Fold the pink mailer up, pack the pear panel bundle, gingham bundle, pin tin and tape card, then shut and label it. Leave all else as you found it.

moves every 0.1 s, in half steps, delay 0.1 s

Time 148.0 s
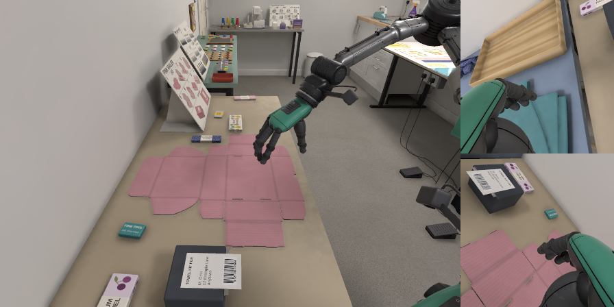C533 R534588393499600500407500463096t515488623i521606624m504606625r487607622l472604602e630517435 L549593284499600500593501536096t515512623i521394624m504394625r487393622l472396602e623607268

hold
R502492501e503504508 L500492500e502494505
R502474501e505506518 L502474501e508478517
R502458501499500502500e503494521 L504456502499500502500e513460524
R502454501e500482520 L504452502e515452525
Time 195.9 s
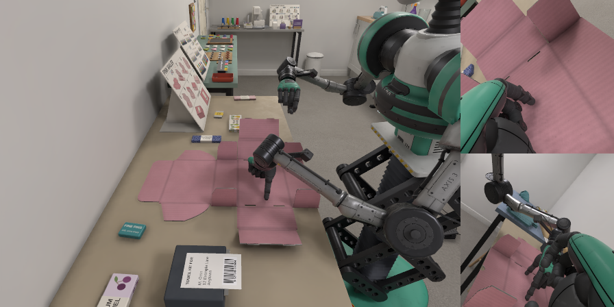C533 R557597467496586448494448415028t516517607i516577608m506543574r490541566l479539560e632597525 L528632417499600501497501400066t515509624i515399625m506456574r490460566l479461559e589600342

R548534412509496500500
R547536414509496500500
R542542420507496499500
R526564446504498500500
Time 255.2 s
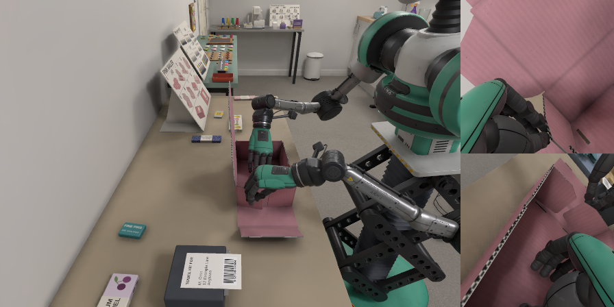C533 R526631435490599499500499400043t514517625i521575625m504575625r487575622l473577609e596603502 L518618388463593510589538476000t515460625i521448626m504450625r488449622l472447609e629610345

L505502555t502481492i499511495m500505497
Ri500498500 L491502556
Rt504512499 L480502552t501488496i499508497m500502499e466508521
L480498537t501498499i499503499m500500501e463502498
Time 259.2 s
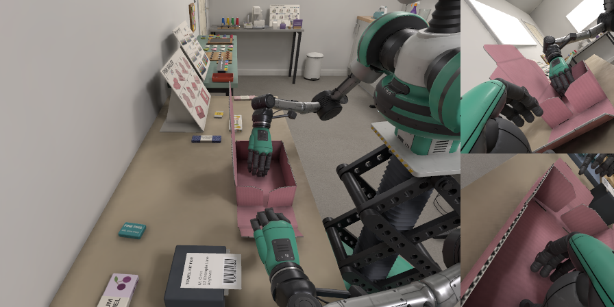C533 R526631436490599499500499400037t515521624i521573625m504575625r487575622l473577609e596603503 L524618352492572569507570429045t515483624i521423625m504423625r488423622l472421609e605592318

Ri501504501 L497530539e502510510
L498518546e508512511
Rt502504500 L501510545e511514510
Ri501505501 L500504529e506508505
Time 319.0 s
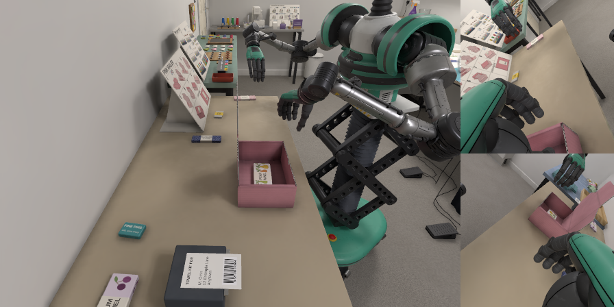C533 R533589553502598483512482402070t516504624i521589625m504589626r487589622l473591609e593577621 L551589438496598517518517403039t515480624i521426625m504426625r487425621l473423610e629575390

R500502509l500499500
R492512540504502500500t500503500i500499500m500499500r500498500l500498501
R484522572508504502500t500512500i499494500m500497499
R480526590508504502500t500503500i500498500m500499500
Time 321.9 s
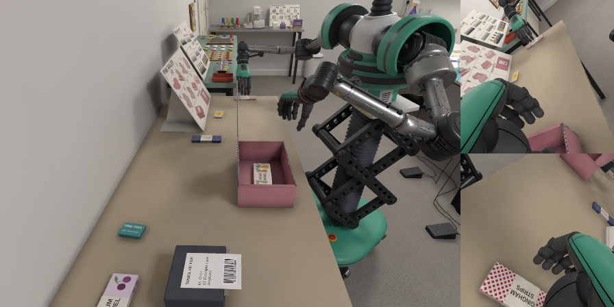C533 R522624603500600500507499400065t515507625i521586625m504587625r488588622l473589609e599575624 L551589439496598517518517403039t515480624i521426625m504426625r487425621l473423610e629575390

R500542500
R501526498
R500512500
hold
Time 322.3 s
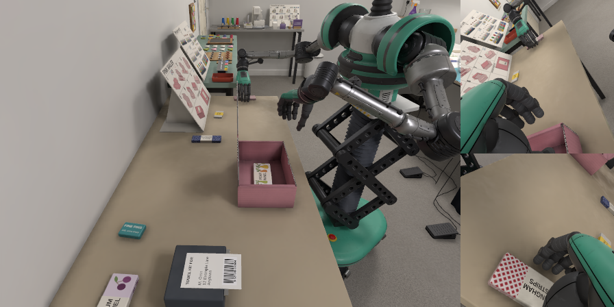C533 R522631603500600500507500400065t515506625i521586625m504587625r488588622l473589609e598578622 L551589439496598517518517403039t515480624i521426625m504426625r487425621l473423610e629575390

hold
R500508500t501501500
R502506501t500503500i500498500m500497500r500498500l500498500
R502502501t500505500i500495500m500495500r500496500l500496500
R500498500r500496500l500496500
R500496500i500495500m500495500r500495500l500496500
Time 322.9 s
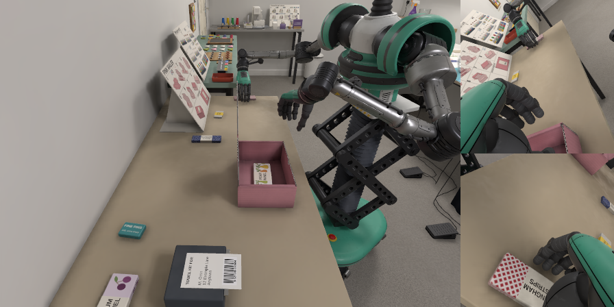C533 R522631603500600500507500400063t515507624i521585625m504585625r488586622l473586609e599578622 L551589438496598517518517403039t515480624i521426625m504426625r487425621l473423610e629575390

Rt500504500i500495500m500495500r500495500l500496500
Rt500504500i500495500m500495500r500495500l500496500
Rt500504500i500495500m500495500r500495500l500496500
Rt500504500i500495500m500495500r500495500l500496500
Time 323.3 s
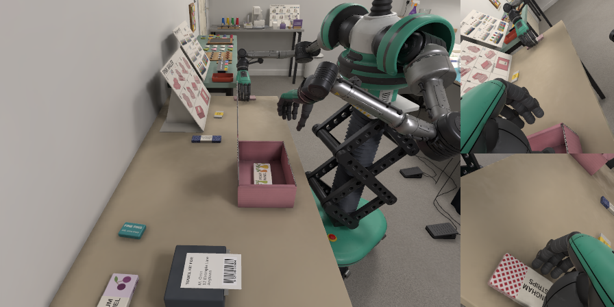C533 R522631603500600500507500400051t515512624i521578625m504578625r488580622l473581609e598578622 L551589439496598517518517403039t515480624i521426625m504426625r487425621l473423610e629575390

Rt500504500i500495500m500495500r500495500l500496500
Rt500504500i500495500m500495500r500494500l500496500
Rt500499500i500498500m500495500r500494500l500496500
Rt500505500i500498500m500500499r500495500l500494500
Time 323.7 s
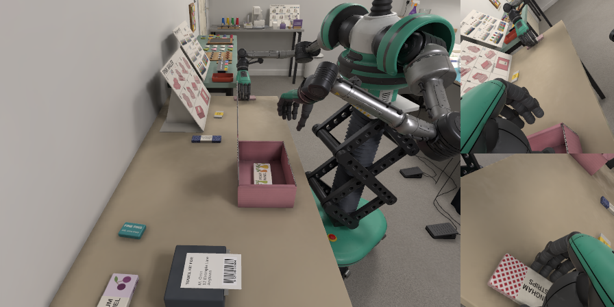C533 R522631603500600500507500400043t515515625i521573626m504573625r488574622l473576609e599578622 L551589439496598517518517403039t515480624i521426625m504426625r487425621l473423610e629575390

R500492500t501512498i500495499m500500499
R500454500497498501500t501520496i500492498m500499499r500498499
R499414502496498500500i500491498m500497500r500497499e498468519
R501396498494498499500t500518497i500489498m500495500l500498500
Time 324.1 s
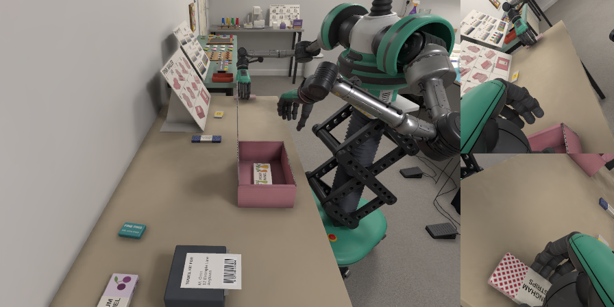C533 R522627603500600499508499400041t516517624i521573626m504573625r487571622l473571609e599577623 L551589439496598517518517403039t515480624i521426625m504426625r487425621l473423610e629575390

R504398491492498498500i500488498m500494499
R506412474492498498500
R511428454492498498500t499518497
R515446430
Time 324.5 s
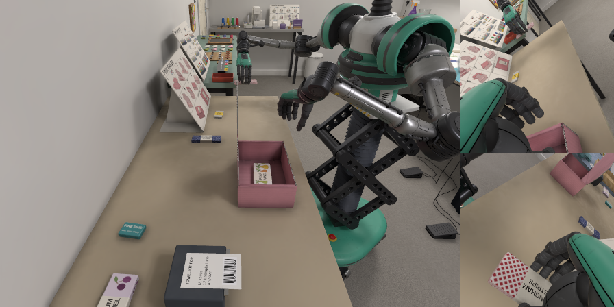C533 R523606600500600494509494401040t516517624i521572626m504572625r487571622l473569609e598571626 L551589439496598517518517403039t515480624i521426625m504426625r487425621l473423610e629575390

R520460415494500499500
R524468403492498498500
R523470400492498498500
R522472397492498498500e490512489
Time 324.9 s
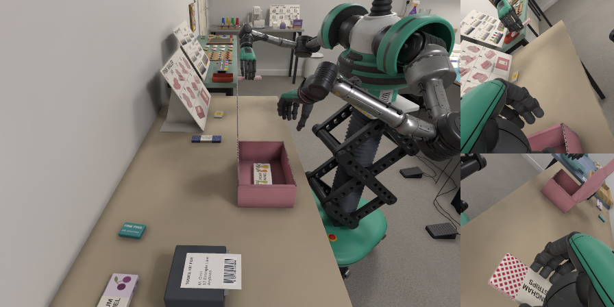C533 R527597582501599490510490401040t515517624i521572626m504572625r487571622l473569609e598572626 L551589439496598517518517403039t515480624i521426625m504426625r487425621l473423610e629575390

R524474398492498498500e486512487
R524472398491498500500e481516484
R523474405491500500500
R513482440494500499500
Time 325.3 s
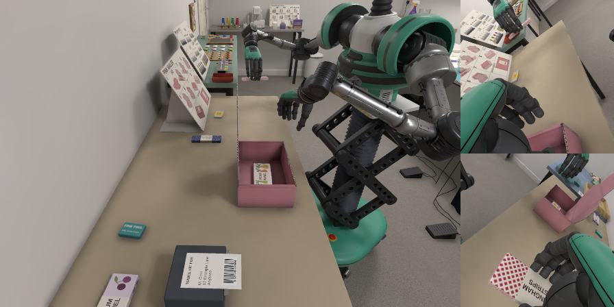C533 R532590558502599484512484402040t515517624i521572626m504572625r487571622l473569609e594576622 L551589439496598517518517403039t515480624i521426625m504426625r487425621l473423610e629575390

R504494478
hold
hold
hold
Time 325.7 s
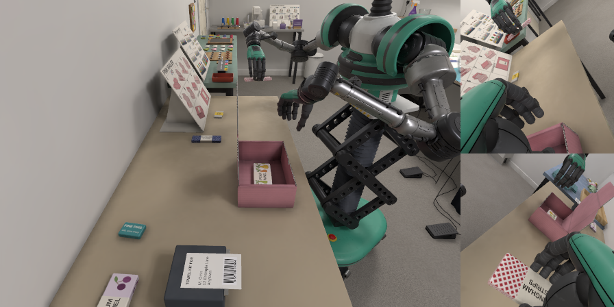C533 R533589553502598483512483402040t515517624i521572626m504572625r487571622l473569609e593577621 L551589439496598517518517403039t515480624i521426625m504426625r487425621l473423610e629575390

hold
B500501499
B500506497
B501513493
B501521489
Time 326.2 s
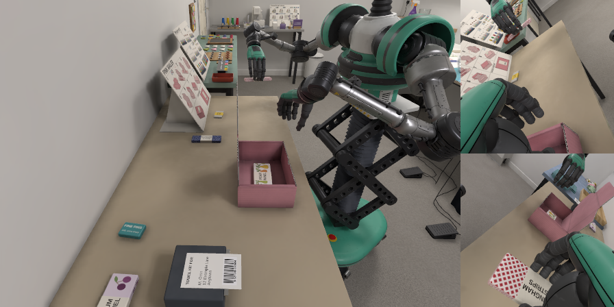C533 R534589553502598482511482402040t515517624i521572626m504572625r487571622l473569609e594577621 L551589438496599517518517403039t515480624i521426625m504426625r487425621l473423610e629575389

B501527486
B502533482
B502539479
B502545476
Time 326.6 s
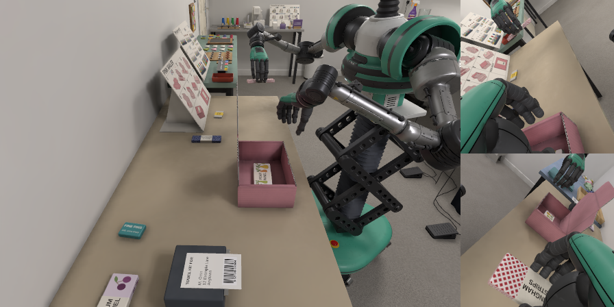C533 R537589545501598482507482402040t515517624i521572626m504572625r487571622l473569609e599577611 L549589431497598517514517402039t515480624i521426625m504426625r487425621l473423610e625575378

B503550473
B504555470
R499498497 B504558468
B504561467
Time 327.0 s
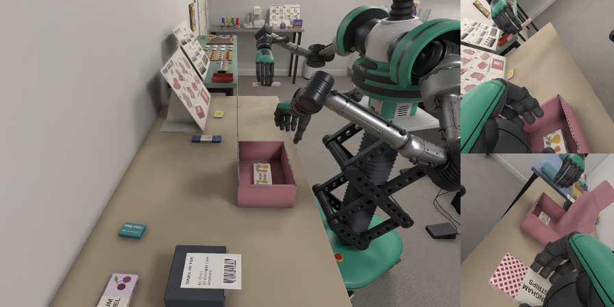C533 R541589533500598482500482402040t515517624i521572626m504572625r487571622l473569609e609577593 L545589417498599517506517402039t515480624i521426625m504426625r487425621l473423610e616575359

B504563466
B504565465
B505565465
B505565465
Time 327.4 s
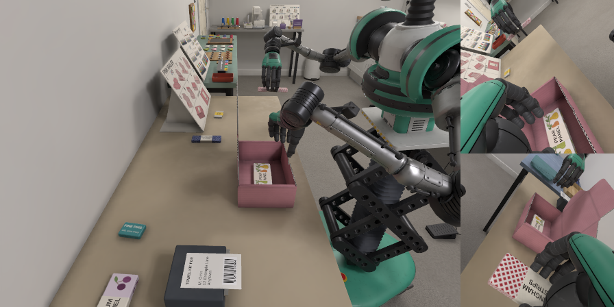C533 R546588516498598482490482402040t515517624i521572626m504572625r487571622l473569609e620577569 L538589401500598517496517402039t515480624i521426625m504426625r487425621l473423610e603575335

B504564465
B504563466
B504560468
B504557469
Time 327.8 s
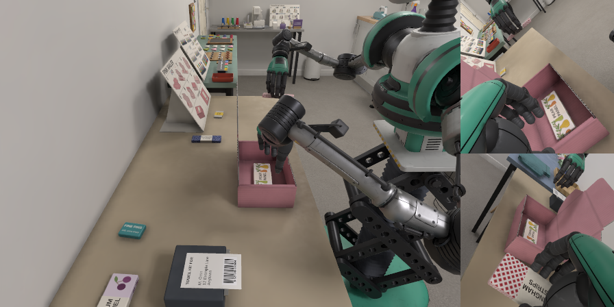C533 R549588495496598483478482404040t515517624i521572626m504572625r487571622l473569609e629577537 L527589382502598517485517403039t515480624i521426625m504426625r487425621l473423610e582575307

B503553471
B503548474
B502543477
B502538480
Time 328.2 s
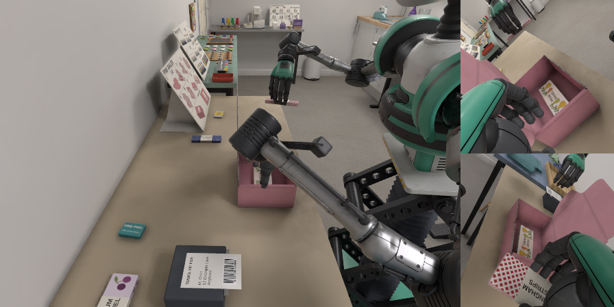C533 R550588482495598483471483406040t515517624i521572626m504572625r487571622l473569609e632577521 L519589371504598517477518404039t515480624i521426625m504426625r487425621l473423610e571575295

B502531483
B502525487
B501518490
Rt499519497m501496499r501496499 B500511494
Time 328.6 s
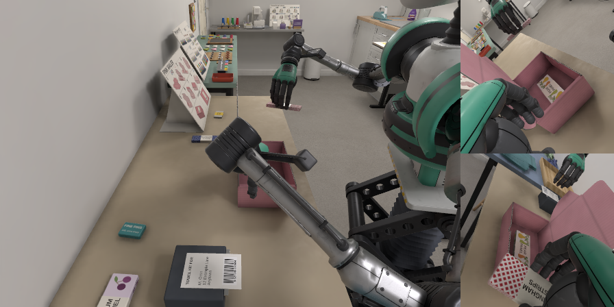C533 R549588473494598484466483407040t515517624i521572626m504572625r487571622l473569609e634577508 L514589363504598517473518405039t515480624i521426625m504426625r487425621l473423610e561575285

hold
hold
hold
hold
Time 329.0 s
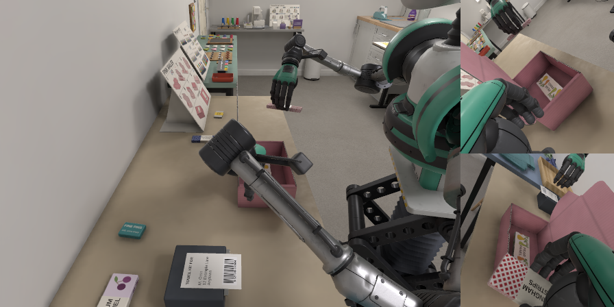C533 R550588472494598484465482408040t515517625i521571626m505572625r488571622l473569609e634577505 L513589362505598517472517406039t515480624i521426625m504426625r487425621l473423610e559575283

hold
hold
hold
hold
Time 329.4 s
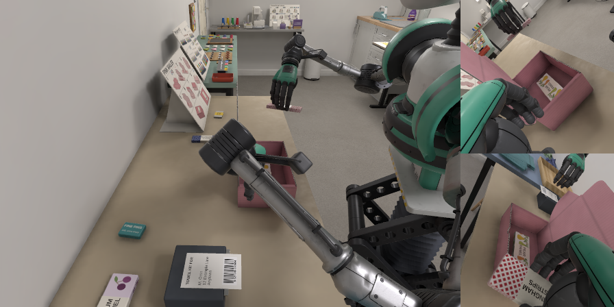C533 R550588472494598484465482408040t515516625i521571626m505572625r488571622l473569609e634577505 L512589362505598517472517406039t515480624i521426625m504426625r487425621l473423610e559575283

R490506480501516498500
R480514458503530495500
R478516448504536495500
R476514447504536495500
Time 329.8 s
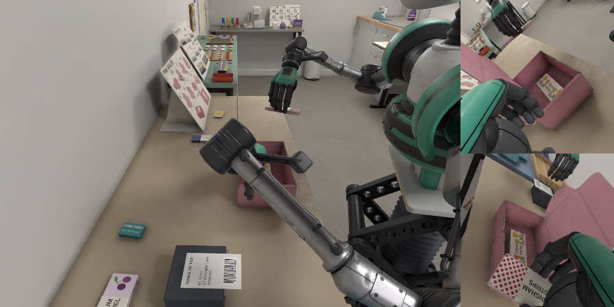C533 R547591466494599486452485413040t515516625i521571626m505572625r488571622l473569609e635578505 L513589363505598517472517406039t515480624i521426625m504426625r487425621l473423610e559575283

R476514447504536497500
R476516447504538497500
R478516448502538496500
R478514448502538496500
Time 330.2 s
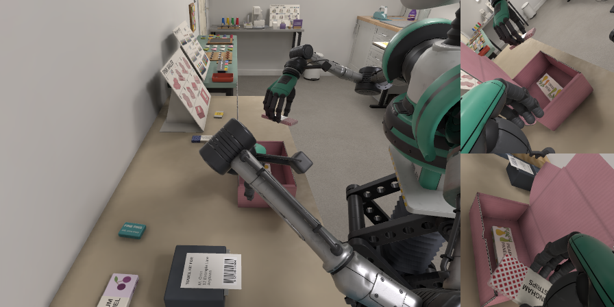C533 R542594457494599490433489427040t515516625i521571626m505572625r488571622l473569609e634579504 L513589363505598517472517406039t515480624i521426625m504426625r487425621l473423610e559575283

R476514447504536497500
R476514447504536497500
R476516447504536497500t501519496r500497499
R476516447504536497500
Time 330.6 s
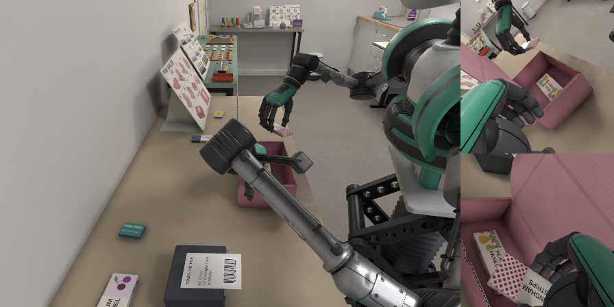C533 R537597446495600493415492448040t515516625i521571626m505572625r488571622l473569609e627583501 L513589362505598517472517406039t515480624i521426625m504426625r487425621l473423610e559575283

R476514449504536495500
R477514450504536495500
R477514450504536495500
R476516447504536497500
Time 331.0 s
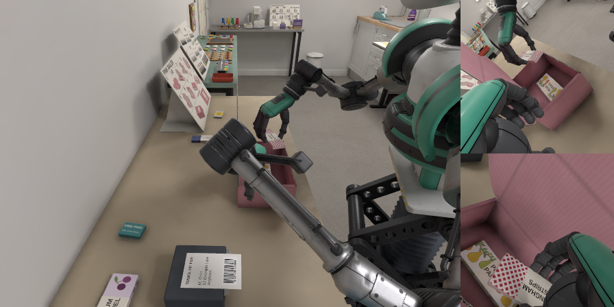C533 R532601435497600497404497472040t515517624i521572626m505572625r488571622l473569609e615590493 L513589362505598517472517406039t515480624i521426625m504426625r487425621l473423610e559575283

R476516449504536497500
R478514452504534497500
R488508470504522497500
R496502489
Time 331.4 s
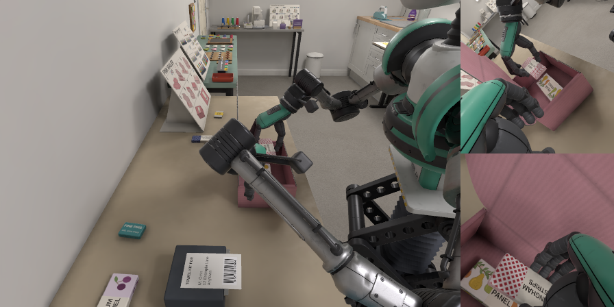C533 R527604424500600499400500499040t515517624i521572626m505572625r488571622l473569609e603596481 L513589362505598517472517406039t515480624i521426625m504426625r487425621l473423610e559575283

hold
hold
R500534500
R496570498
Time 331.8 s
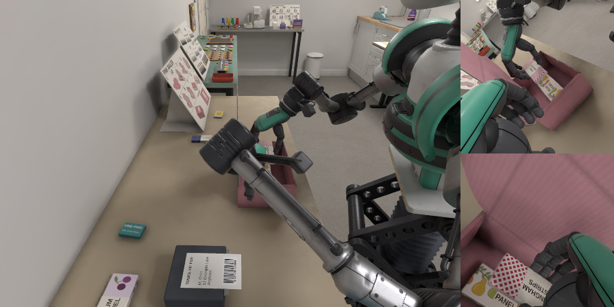C533 R527604423500600500400500502040t515517624i521572626m505572625r488571622l473569609e601596479 L513589363505598517472517406039t515480624i521426625m504426625r487425621l473423610e559575283

R496584500
R497578501
R500562500
R502544501
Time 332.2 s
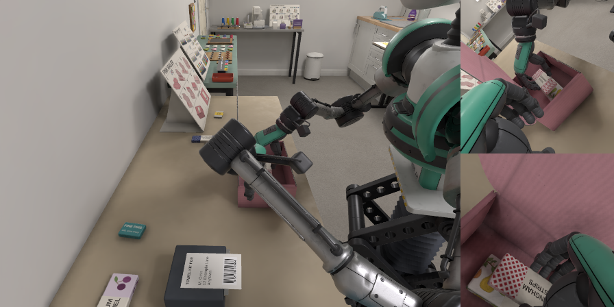C533 R526620423501600501400501502040t515517624i521572626m505572625r488571622l473569609e608599479 L513589362505598517472517406039t515480624i521426625m504426625r487425621l473423610e559575283

R502522501
R500508500
hold
hold
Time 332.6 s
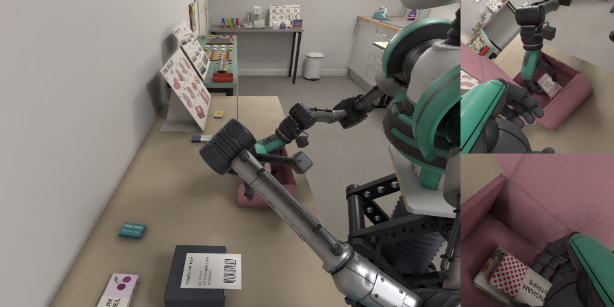C533 R526626423500600501400500502040t515517624i521572626m505572625r488571622l473569609e611600479 L513589362505598517472517406039t515480624i521426625m504426625r487425621l473423610e559575283

Rt501514498i499492498m500497499r500498499 L486502478498484499500t500503500i500497500m500497500r500497500l500497500
Rt500505500i500497500m500499500r500499500 L471506458496470498500t500509500i500492500m500491500r500491500l500492500
Rt500499500i500501500m500501500r500501500l500501500 L461508460496464498500t500514500i500486500m500486500r500486500l500487499
Rt500499500i500501500r500502500l500502500 L455508474496464498500t500517500i500483500m500483500r500483500l500485497
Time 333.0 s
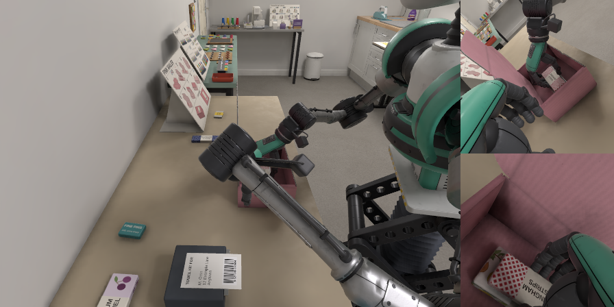C533 R526626423500600500400500502041t515516625i521572626m505572625r488571622l473569609e611600479 L509589358503599516482516403045t515483624i521423625m504423625r487422621l473420610e562574280

Rt500499500i500502500m500502500r500502500l500503500 L446510492496464498500t500515500i500486500m500486500r500486500l500488497
R499494502497498501500t500498500i500502500m500503500r500503500l500503500 L441512508496462498500
R499466502496486503500t500495500i500507500m500506500r500507500l500507500 L440512516496462498500
R502436501498472504500i500508500m500507500r500509500l500512500 L440512518496464498500
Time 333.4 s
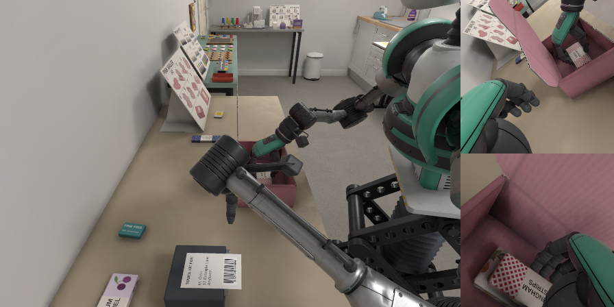C533 R526626423500600500400500501045t515514625i521574626m505574625r488574622l473571609e611600479 L498592355501599514510514401082t515502624i521405625m504405626r487404622l473404607e562573280

R503422504498464504500t500498500l500511500 L440512520496464498500
R503424508496462503500t500501500r500503500e487464538 L438512519496462498500
R508430517496464505500 L438512519496462500500
R513440528496464505500m499501500 L438512519496462500500
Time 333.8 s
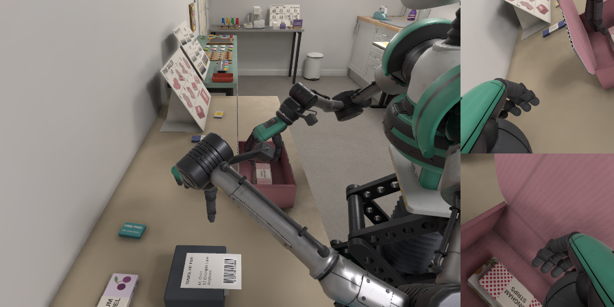C533 R526611424497600498403497477056t515511625i521582626m505581625r488582622l473584610e608594486 L485595359500599511536510407084t515503624i521404625m504404625r487403622l473405607e556574285

R520454542496464505500 L440512520498464499500
R524462553496464505500 L440512518498464499500
R529472565496464503500 L439514518496462500500
R531478570496462503500 L438514519496462500500
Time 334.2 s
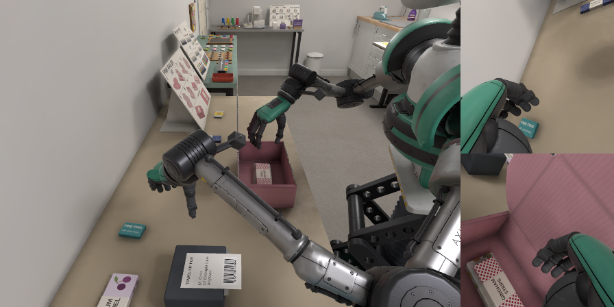C533 R530601432494600495412493452055t515512625i521582626m504582625r488582622l473584610e614586496 L472597363499600509560507420084t515503624i521404625m504404625r487403622l473405607e550576292

R534480573495464502500 L440512520496464498500
R533480575494464504500 L440512520496464498500
R533480575496464505500 L438512519496462500500
R531482574496464503500 L438514519496462500500
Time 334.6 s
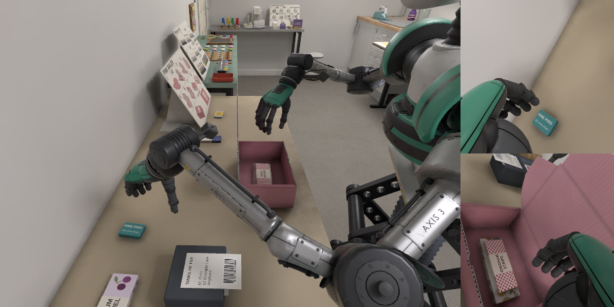C533 R537596447493599490429488431055t515512625i521582626m504582625r488582622l473584610e627577505 L458600367499600506579504439084t515503624i521404625m504404625r487403622l473405607e543577302

R532482573496464503500 L438514519496464500500
R534482573496464503500 L438514519495464497500
R533480575496464503500 L440516518495464497500
R531482570496466503500 L448524517496468500500
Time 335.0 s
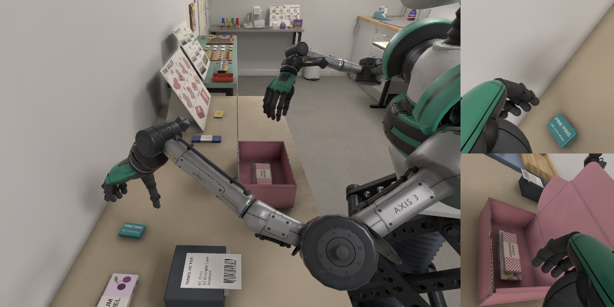C533 R544591462493599486451484415055t515512625i521582626m504582625r488582622l473584610e635570508 L445604370500600502593501463084t515503624i521404625m504404625r487403622l473405607e536576315

R522490543497478501500 L463552513497478501500
L481574507497488501500
R501502503 L495556502
hold
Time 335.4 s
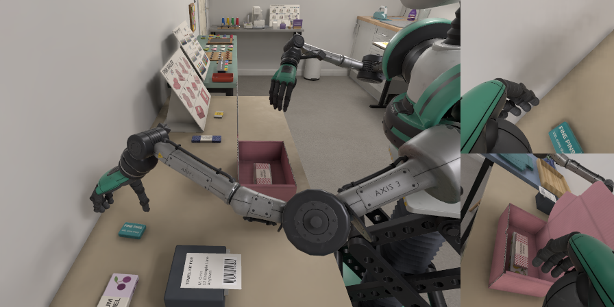C533 R548588471493598483466482408055t515512625i521582626m504582625r488582622l473584610e636568509 L437614373501600500598499479084t515503624i521404625m504404625r487403622l473405607e533576325

hold
hold
hold
hold
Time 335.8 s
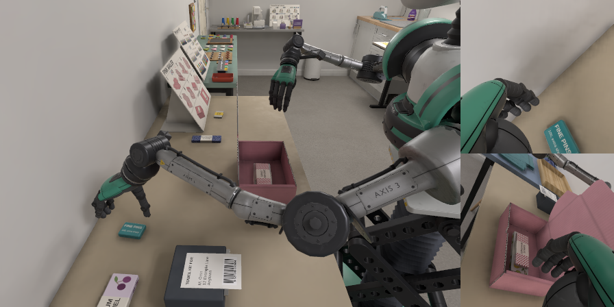C533 R548589471494598483465482408055t515512625i521582626m504582625r488582622l473584610e636569509 L437616373500600500598500480084t515503624i521404625m504404625r487403622l473405607e533577325

R501502498
hold
hold
hold
L500534500
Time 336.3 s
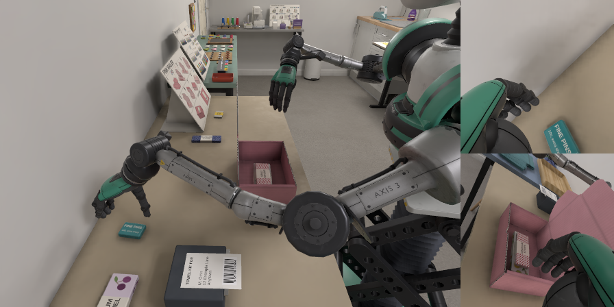C533 R548589471494598483465482408055t515512625i521582626m504582625r488582622l473584610e636569509 L437616373500600500598500480084t515503624i521404625m504404625r487403622l473405607e533577325

L502566501
L501574503
L499558502
L500542500
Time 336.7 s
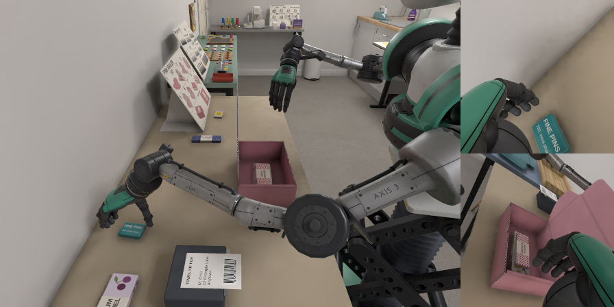C533 R548589471494598483465482408055t515512625i521582626m504582625r488582622l473584610e636569509 L437627373500600500598500480084t515503624i521404625m504404625r487403622l473405607e535579327

L501526498
L502514501
hold
Lm500499501
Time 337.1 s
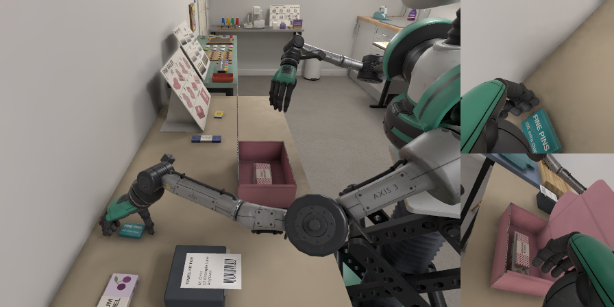C533 R549589471494598483465482408055t515512625i521582626m504582625r488582622l473584610e636569509 L437632373499600500598501480084t515503624i521404625m504404625r487403622l473405607e536581328

R497500501 Lm500499501
L501508498t500497500i500503500m500503501r500503500l500503501
L501504498t500495500i500505500m500506500r500505500l500505502
L501498498i500505500r500505500l499505502
